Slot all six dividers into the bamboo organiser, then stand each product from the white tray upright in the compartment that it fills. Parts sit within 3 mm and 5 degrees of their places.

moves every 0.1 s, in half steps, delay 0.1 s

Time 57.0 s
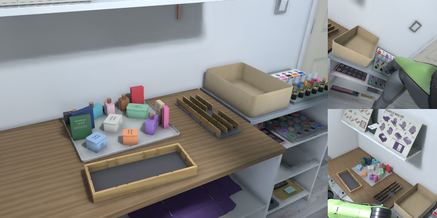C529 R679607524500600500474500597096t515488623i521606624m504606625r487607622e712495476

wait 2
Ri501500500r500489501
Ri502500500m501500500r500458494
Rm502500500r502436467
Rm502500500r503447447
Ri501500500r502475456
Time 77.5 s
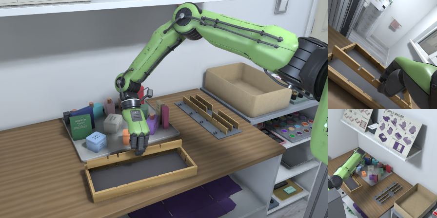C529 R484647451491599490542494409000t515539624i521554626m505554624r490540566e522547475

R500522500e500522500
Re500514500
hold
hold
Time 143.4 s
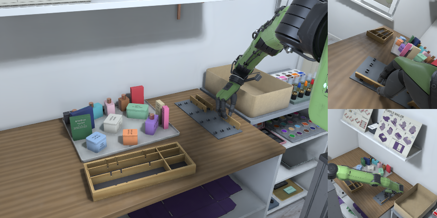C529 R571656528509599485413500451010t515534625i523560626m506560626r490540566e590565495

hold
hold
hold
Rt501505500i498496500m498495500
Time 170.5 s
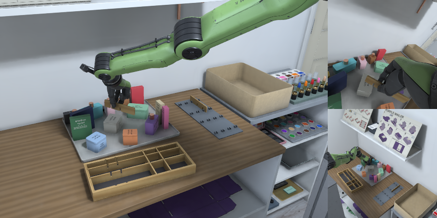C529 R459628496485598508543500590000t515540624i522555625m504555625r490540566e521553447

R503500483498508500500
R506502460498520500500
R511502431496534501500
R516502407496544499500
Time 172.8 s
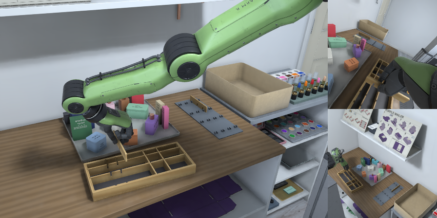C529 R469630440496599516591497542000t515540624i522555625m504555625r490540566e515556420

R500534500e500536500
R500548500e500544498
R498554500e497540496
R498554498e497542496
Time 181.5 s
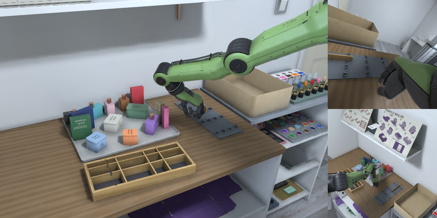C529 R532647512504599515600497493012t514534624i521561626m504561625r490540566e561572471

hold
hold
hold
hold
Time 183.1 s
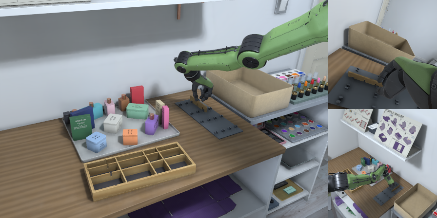C529 R544645549493599514592501538011t515534625i524560625m506560625r490540566e576573487

R507498523
R501500506502496500500
R500500498
R500500498
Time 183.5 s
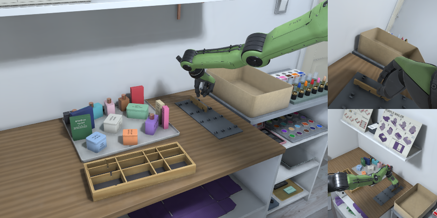C529 R545645556491599515587500549011t515534625i524560625m506560625r490540566e579572489

hold
R500510500e500510500
R500526500e500528500
R500542500e500542500
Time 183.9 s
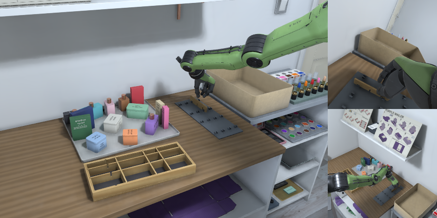C529 R546646556491598515587500549011t515534625i524560625m506560625r490540566e579573489

R498548500e500546500
R498544500e500544500
R500530500e500532500
hold
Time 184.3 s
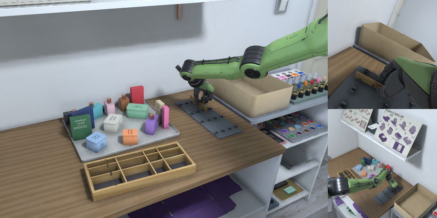C529 R545656556491599515587500549011t515534625i524560625m506560625r490540566e579583489

hold
R500498498
hold
hold
Rt500505500i497494500m498495500
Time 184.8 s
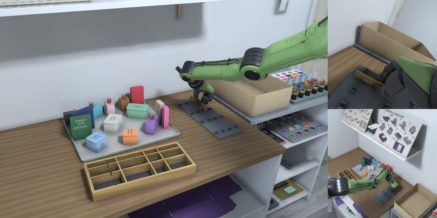C529 R545656556491598515587500549011t515534625i524560625m506560625r490540566e579584489

hold
Ri498495500
hold
Rt500503499m500498499
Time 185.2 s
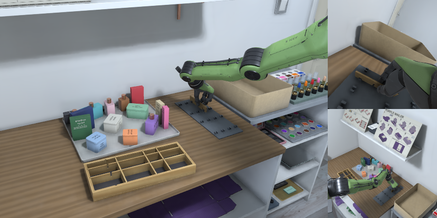C529 R545656556491598515587500549003t515538625i521555626m504555626r490540566e579584489

Rt500505499i499498499m500497499
Rt500506499i499499499
Rt500507498i499500499m500496498
Ri499499499
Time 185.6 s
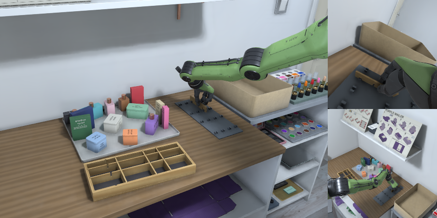C529 R545656556491598515587500549001t515539625i521555626m504555626r490540566e579584489

Rt501507497m500495497
hold
hold
hold
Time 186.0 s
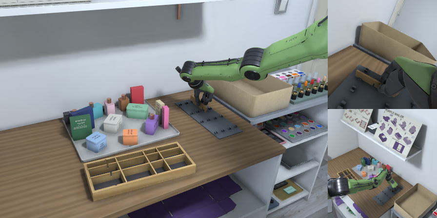C529 R545657556491598515587500549000t515540624i520556625m504555625r490540566e580584489

R500492500e500492500
R500478500e500478500
R500462498e500464500
R500450498e502456502
R502444498t499499501i502497500m501501501e502454502
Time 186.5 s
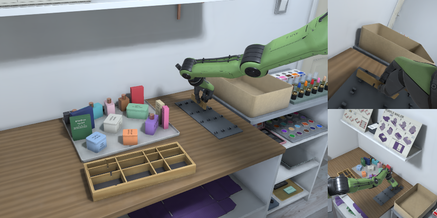C529 R545652556491598515587500549000t515540624i520557625m504554625r490540566e580580489

R502448500t499498501i502495500e502454502
R502452500t498498501i502493499m501502502e500454500
R502454500i501492498e500456500
R502452498t499503500i500494498m500500501e500454500
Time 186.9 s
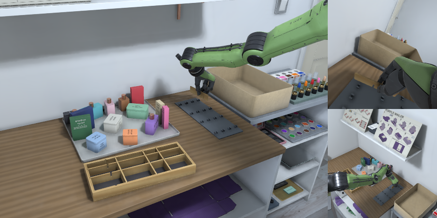C529 R545641556492599515587500549002t514537625i522553626m505555626r490540566e580570489

R502454498t500506499i499499499m499497499e500456500
R502454500e500456500
R502462500e498456498
R500474500e498464498
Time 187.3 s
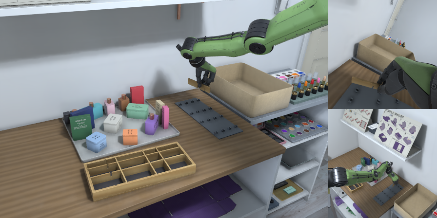C529 R545631556492599515587500549001t513537626i522552625m504556627r490540566e580560489

Re500484498
hold
hold
R500498500
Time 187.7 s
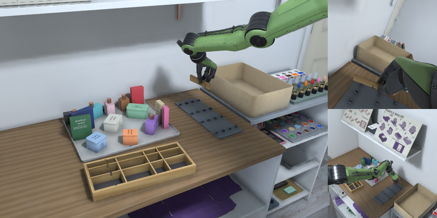C529 R545628556491598515587500549001t513538625i522553625m504555627r490540566e579556489

hold
B500500501
B501500506
B502500516
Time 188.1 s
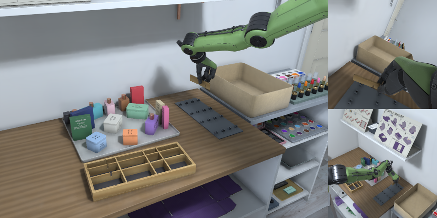C529 R545628556491598515587500549001t513538625i522553625m504555627r490540566e579556489

B504500528
R495498497 B506500538
B507500547
B508500556
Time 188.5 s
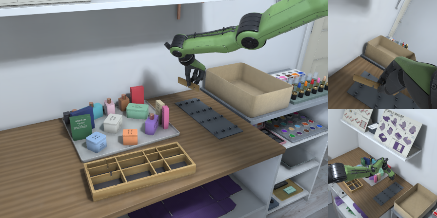C529 R529628547490598514583500556001t513538625i522553625m504555627r490540566e571556485

R499500496 B509501564
R499498496 B510501570
R497498496500498500500 B511501575
B512501579
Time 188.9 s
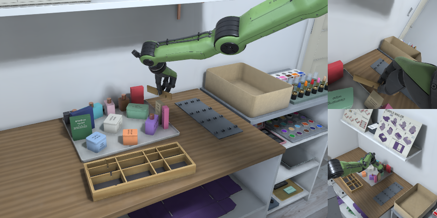C529 R497628523488599512570500571001t513538625i522553625m504555627r490540566e551556471

B512501582
B512501583
B512501582
B512501580
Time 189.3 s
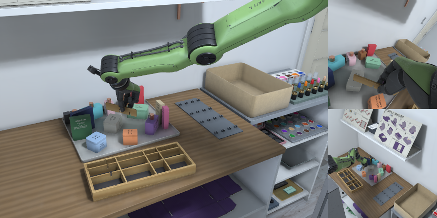C529 R464628485485599509551500586001t513538625i522553625m504555627r490540566e530556447

B511501576
B510501571
B510501565
B509501557
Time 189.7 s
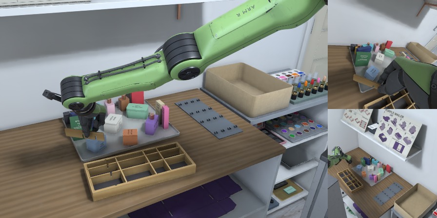C529 R443628444484599505530500595001t513538625i522553625m504555627r490540566e515556421

R500500502 B507500549
B506500539
B504500530
R501498504 B503500519
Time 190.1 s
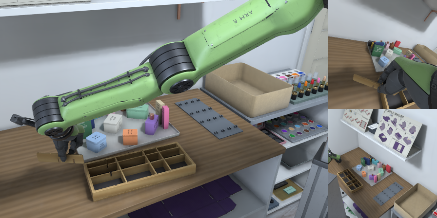C529 R435628416483599503517500599001t513538625i522553625m504555627r490540566e508556402

B501500509
R501500504
hold
hold
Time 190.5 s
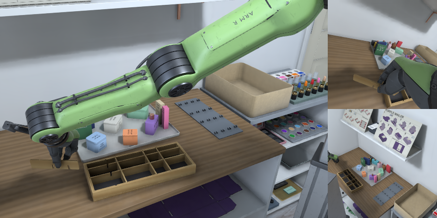C529 R433628412483599503515500599001t513538625i522553625m504555627r490540566e507556397

hold
R502498500500502500500
R502498500
hold
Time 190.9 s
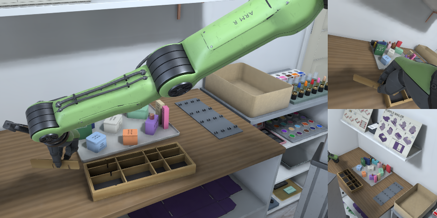C529 R434628412483599503516500599001t513538625i522553625m504555627r490540566e507556397

R500500500
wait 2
R499502504502490500500
R496508513506480501500
R492512530511466504500
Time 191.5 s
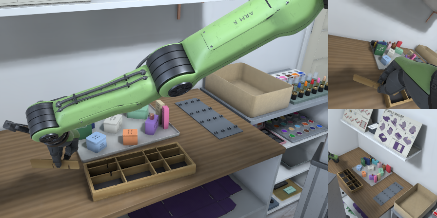C529 R433628412483599503513500599001t513538625i522553625m504555627r490540566e507556398

R488514541514454509500
R484512544515448513500
R485510540513444514500
R488506533513442514500
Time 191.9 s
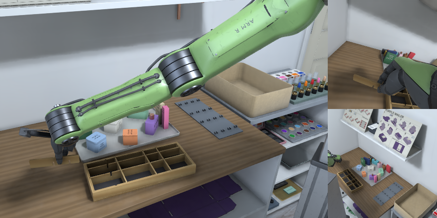C529 R431631420476597506483490598001t513538625i522553625m504555627r490540566e514562411

R494506524511442512500
R501506516508442509500
R508506511505442505500
R517508505505440503500
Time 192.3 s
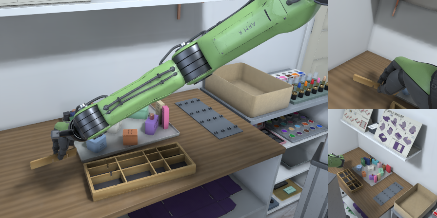C529 R429632425467594501445480581001t513538625i522553625m504555627r490540566e522561429

R525508501502440500500
R533508500501440496500
R539508501500440492500
R546508507500440488500
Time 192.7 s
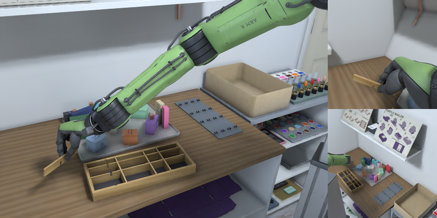C529 R434634426469594489416479550001t513538625i522553625m504555627r490540566e526554444

R550506515501442485500
R552502526503442483500
R556498534502444481500
R562498535504448479500
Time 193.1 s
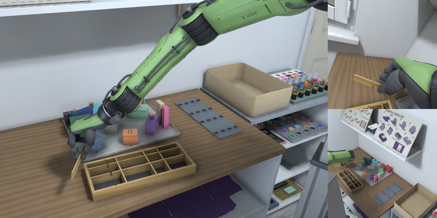C529 R444635429486597480401487509001t513538625i522553625m504555627r490540566e527542452

R567502530504452481500
R560504523503464485500
R543502514502476489500
R524500506503488493500
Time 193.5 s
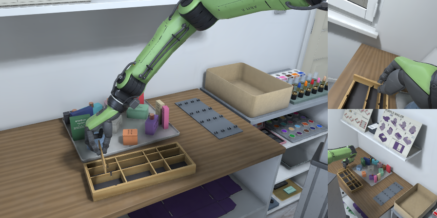C529 R458636435505598482403501475001t513538625i522553625m504555627r490540566e526534456

hold
hold
hold
R502504500
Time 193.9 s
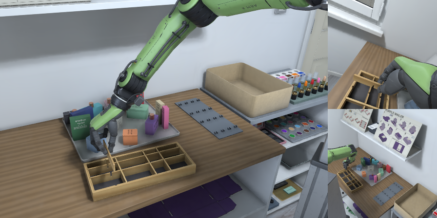C529 R461636436509598483405504470001t513538625i522553625m504555627r490540566e525533456

R502518500e500518500
R500534500e500536500
R498544498e502546500
R498544498e500546500
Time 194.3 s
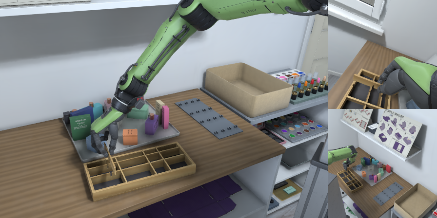C529 R461640436509598483405504470001t513538625i522553625m504555627r490540566e525536456

R500536500e498536500
R500518500e498520500
hold
hold
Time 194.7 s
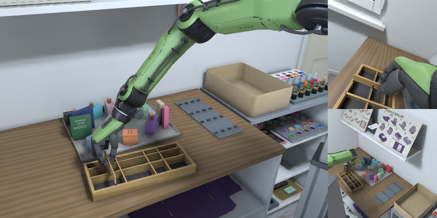C529 R461647436509598483405504470001t513538625i522553625m504555627r490540566e525544456

hold
hold
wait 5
R500500500498498500500
R500498500498496500500
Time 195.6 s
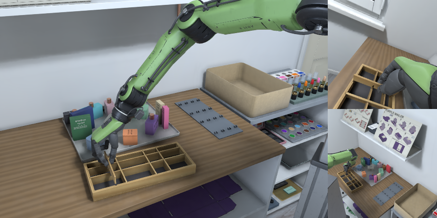C529 R461647436509598483405504470001t513538625i522553625m504555627r490540566e525544456

hold
R502500502500502498500
R502500502
hold
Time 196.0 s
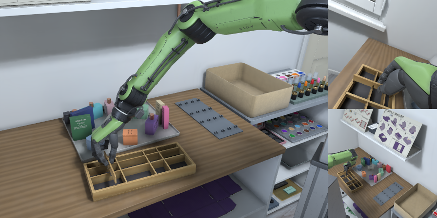C529 R461647436509598482405503470001t513538625i522553625m504555627r490540566e525544456

hold
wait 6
R500502500
R500512500e500512500
R500518500e500520500
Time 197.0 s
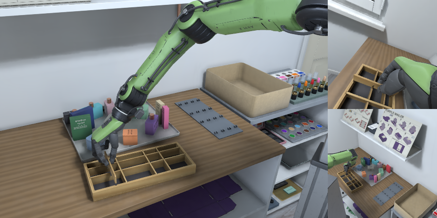C529 R461647436510598482405504470001t513538625i522553625m504555627r490540566e525544456

R500516498e500518500
hold
hold
hold
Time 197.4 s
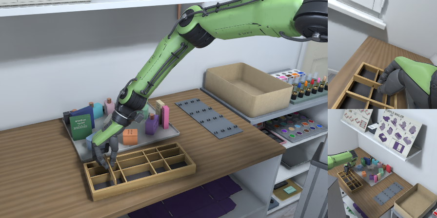C529 R461650436510598482405504470001t513538625i522553625m504555627r490540566e525547456

hold
hold
R500504500
R500516500e500516500
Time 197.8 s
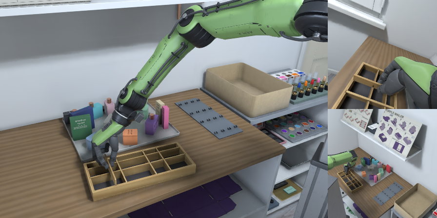C529 R461650436510598482405504470001t513538625i522553625m504555627r490540566e525547456

R500528500e500530500
R500532500e500534500
R500524500e500526500
hold
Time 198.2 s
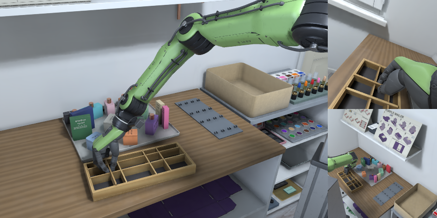C529 R461656436510598482405504470001t513538625i522553625m504555626r490540566e525552456

Rt501502498i499502500m501499498
Rt502504497i498503501
Rt502503496i497504500m501499497
Rt502506495i499502500m500498497
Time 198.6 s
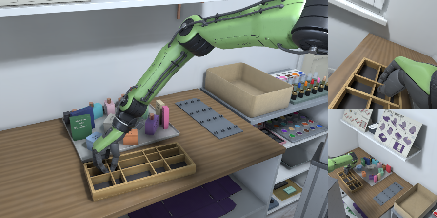C529 R461656436510598482405504470002t514538624i520555626m504555625r490540566e525553456

Rt500498497i501507500m500507499
Rt500495499i502505500m500508499
Rt499491502m501509501
Rt499493504m501509503
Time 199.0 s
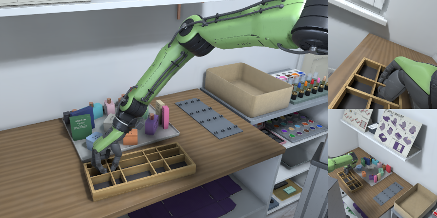C529 R461656436510598482405504470011t514535621i521561625m505561623r490540566e525553456

Rt499499503m500505504
Rt499503501m499498502
Rm499494500
Rm499489497
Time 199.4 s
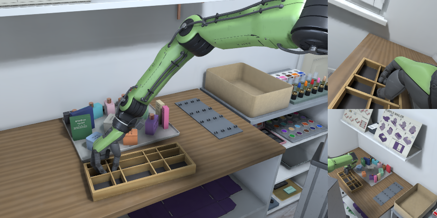C529 R461656436510598482405504470016t513532625i521561625m505566627r490540566e525553456

R500500500m500487496
Rt500501500m500488495
Rm500494497
Rm500501499
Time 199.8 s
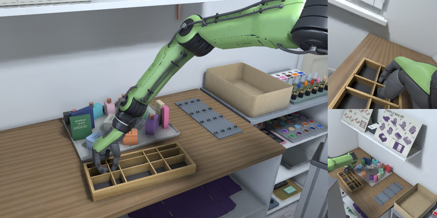C529 R461656436510598482405504470009t512534624i521561625m504554623r490540566e525553456

Rm501508501
Rm501508499
Rm500508499
Rm499503500
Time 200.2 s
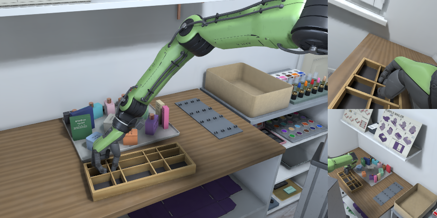C529 R461656436509598482405504470012t512534624i521561625m505560623r490540566e525553456

Rm499500501
Rm499496502
Rm499494501
Rm500493501
hold
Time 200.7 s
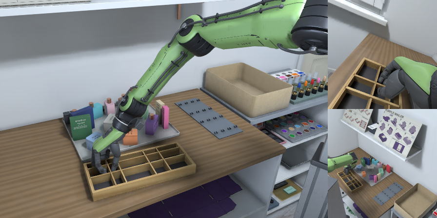C529 R461656436510598482405504470011t512534624i521561625m504559624r490540566e525553456

Rm501499500
Rm501504499
Rm501508499
Rm500508499
